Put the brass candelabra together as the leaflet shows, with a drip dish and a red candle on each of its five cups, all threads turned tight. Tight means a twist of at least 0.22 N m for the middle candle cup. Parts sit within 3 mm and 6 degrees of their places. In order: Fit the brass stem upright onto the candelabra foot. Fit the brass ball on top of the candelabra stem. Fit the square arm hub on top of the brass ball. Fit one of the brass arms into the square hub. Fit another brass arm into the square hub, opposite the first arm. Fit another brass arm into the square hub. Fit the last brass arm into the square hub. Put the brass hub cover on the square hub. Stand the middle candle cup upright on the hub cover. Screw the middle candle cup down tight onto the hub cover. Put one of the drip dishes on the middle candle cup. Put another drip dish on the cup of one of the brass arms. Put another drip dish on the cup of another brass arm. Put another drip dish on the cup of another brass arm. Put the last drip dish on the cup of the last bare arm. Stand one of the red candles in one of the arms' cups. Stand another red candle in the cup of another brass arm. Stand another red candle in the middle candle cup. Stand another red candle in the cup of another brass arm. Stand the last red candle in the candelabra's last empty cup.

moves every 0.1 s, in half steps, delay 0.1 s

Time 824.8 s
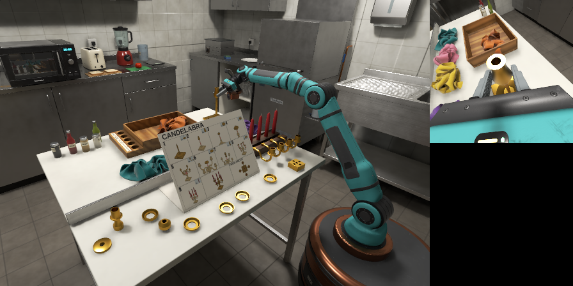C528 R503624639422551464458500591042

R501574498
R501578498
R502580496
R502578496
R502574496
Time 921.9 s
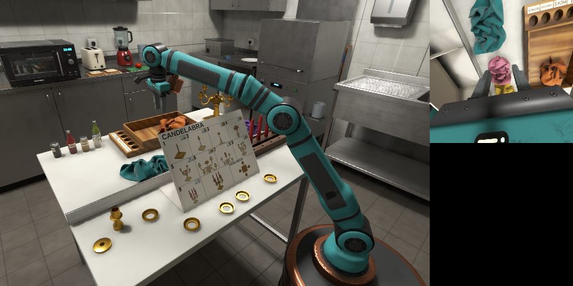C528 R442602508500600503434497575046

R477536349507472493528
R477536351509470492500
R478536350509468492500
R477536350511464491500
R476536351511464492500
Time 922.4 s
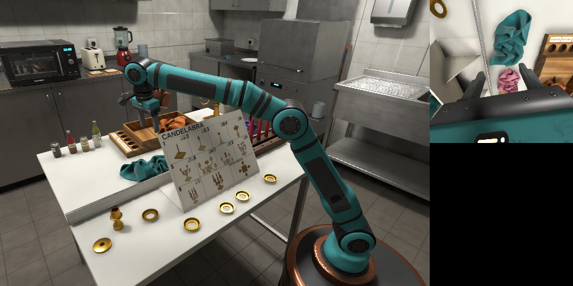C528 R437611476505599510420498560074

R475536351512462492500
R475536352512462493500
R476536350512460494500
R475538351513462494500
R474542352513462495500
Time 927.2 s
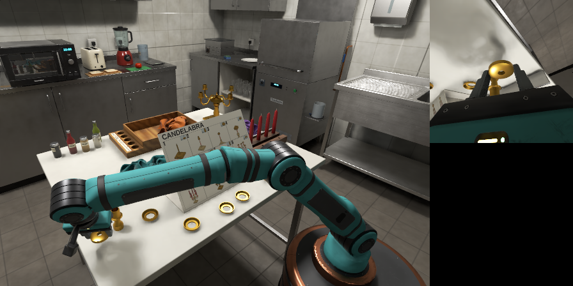C528 R417655385494592540401500483051

R504468501
R505436507
R506408515
R509382532
R514370551
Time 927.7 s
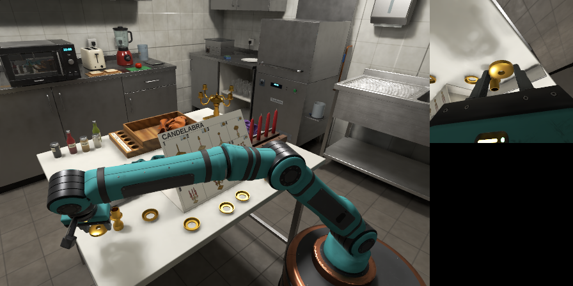C528 R417646386493592540401500483051

R520370574
R524378597
R528392620
R532406637502500500500
R533424652
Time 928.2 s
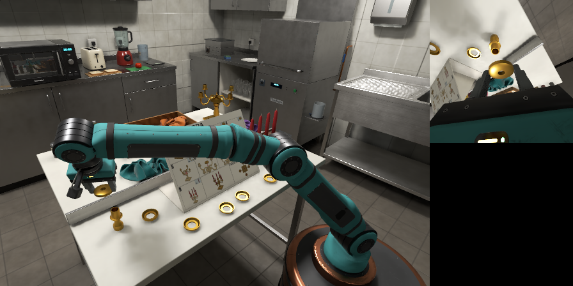C528 R420621402493592539401500483051

R536440660
R537454665
R539466667
R538474669
R540482669
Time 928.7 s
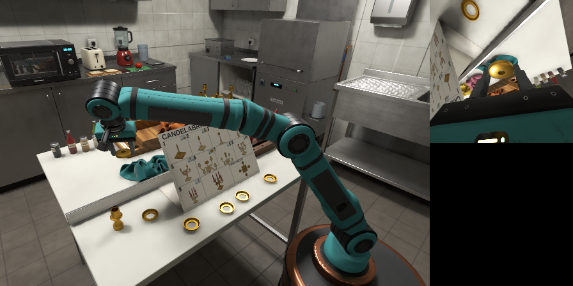C528 R427609435493591540401500483051

R540486671
R542490669
R544490670
R546492668
R548490669
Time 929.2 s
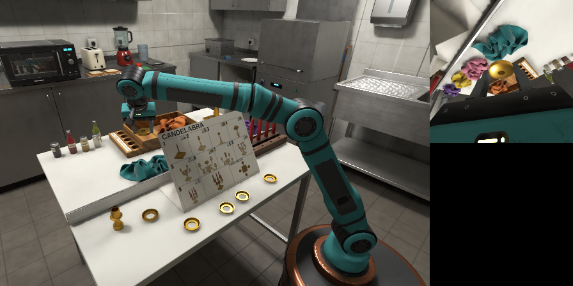C528 R435607471493591540401500483051

R551492667
R553490667
R555490666
R557492666
R559492664
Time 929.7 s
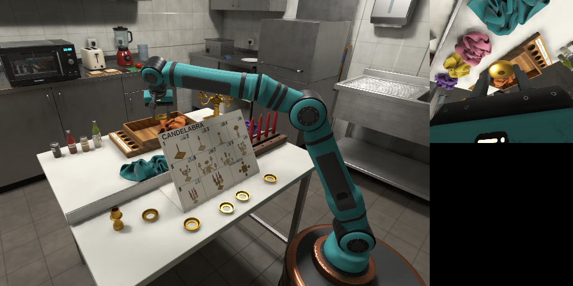C528 R445606507493592540401500483051

R564490663
R566490663
R568490662
R568492662
R570492660
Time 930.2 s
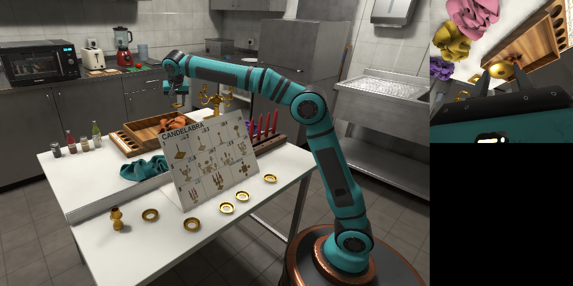C528 R458605542493592540401500483051

R572492658
R576490659
R579490657
R579494657
R579496656
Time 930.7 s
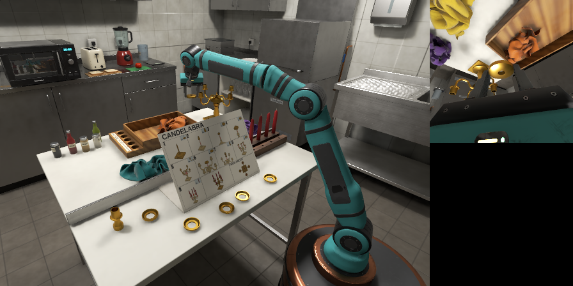C528 R473604575493592540401500483051

R579498656502500500500
R581498654
R581502654
R579506654
R577516651
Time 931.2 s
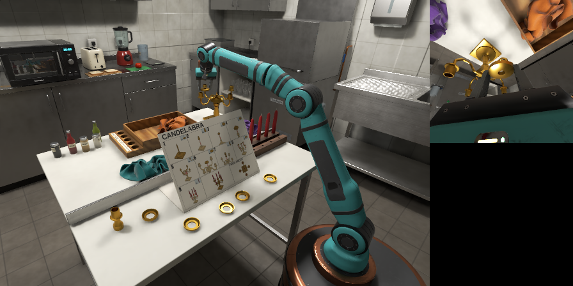C528 R489604609493591540401500483051

R575526645
R564540623
R548548596
R531546556
R516538527
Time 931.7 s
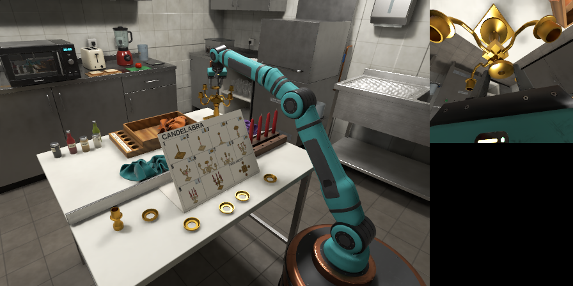C528 R503611638493591540401500483051

R507522505
R502508498
hold
hold
hold
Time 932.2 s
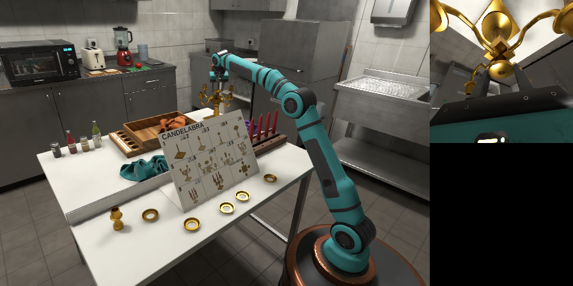C528 R505617641493591540401500483051

hold
hold
R499496496
R497496493
R497494493
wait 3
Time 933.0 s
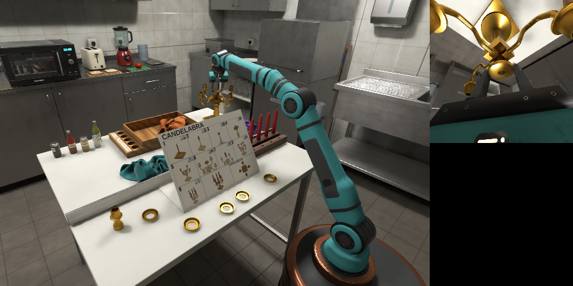C528 R505617641493591540401500483051

hold
R501500496
R501502496
R501506496
R501506496
R501508496
R501510496
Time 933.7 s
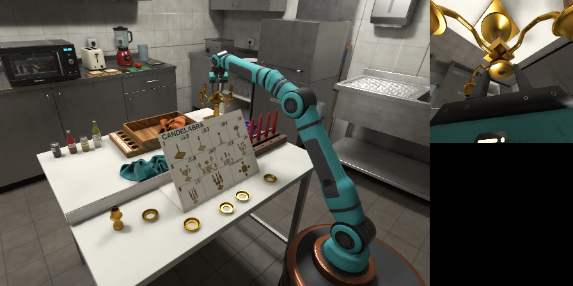C528 R505618641493591540401500483051

R500510498
R500510498
R500508498
R501510496
R501510496
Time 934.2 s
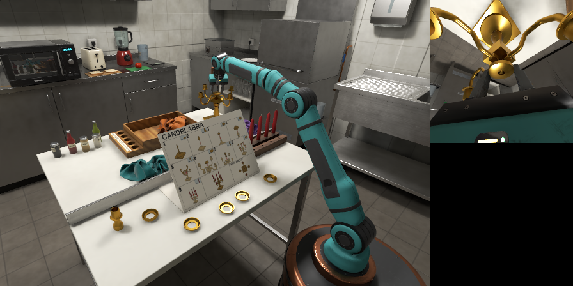C528 R505621641493591540401500483051

R501510496
R501510496
R501508496
R501504496
R501500496
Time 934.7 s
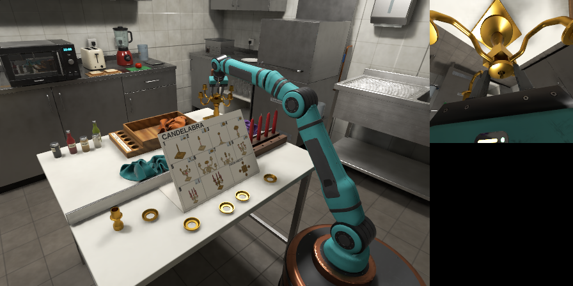C528 R505624641493591540401500483051

hold
R501500496498500500500
hold
hold
R501496496500500500500
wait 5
R499496496500500500523
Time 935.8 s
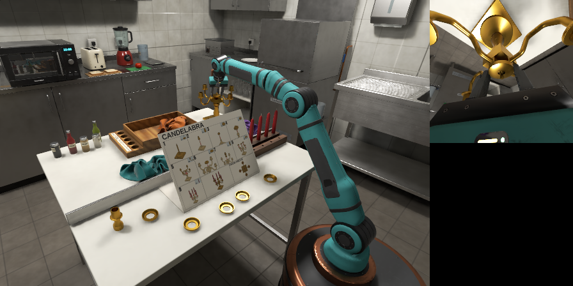C528 R505624641493591540401500483051

hold
hold
hold
R503494496
R503482492
